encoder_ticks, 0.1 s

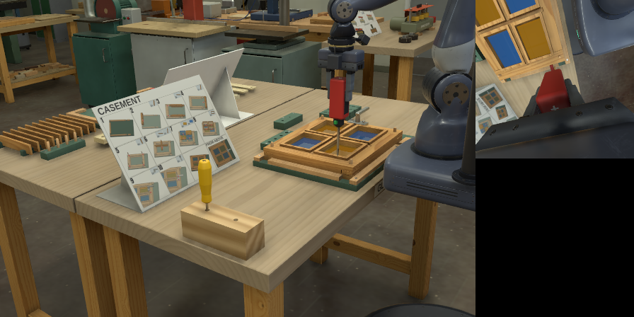R joints -35 2 110 1 68 -56, 291 165 258, -1 2 -100, -100 0 1, 42. Torso joints 571. Base. Camera -336 1410 642, 57 -73 -38, -80 -60 -4
1654,2066,3296,2061,2827,1416,42,571,0,0,2048

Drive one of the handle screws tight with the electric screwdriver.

1790,2061,3297,2055,2835,1282,32,571,0,0,2048
